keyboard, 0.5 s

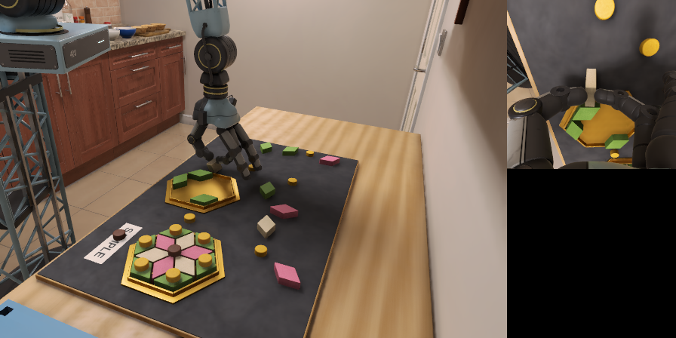R -79 433 879, 0 100 0, 89 0 -46, 9, tips 0 -18 158, 30 111 167, 0 14 160, -30 111 168. Camera 478, 2 46 89, 100 -5 0

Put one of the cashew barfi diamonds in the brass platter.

> d9 r2 w17 x9
